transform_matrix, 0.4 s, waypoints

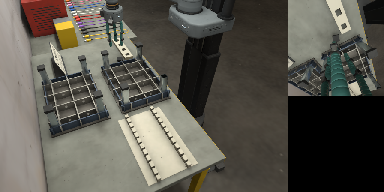R 491 -74 153, 0 0 -100, -97 -25 0, 57. Base. Camera 808 994 783, -30 -65 -70, -91 42 0
matrix: 0.248 -0.969 0.004 0.491 -0.969 -0.248 0.001 -0.074 0.001 -0.004 -1.000 0.153; gripper: 0.057
base: 0.000 0.000 0.000

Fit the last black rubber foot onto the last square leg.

matrix: 0.203 -0.979 -0.001 0.476 -0.979 -0.203 0.000 -0.085 0.000 0.001 -1.000 0.057
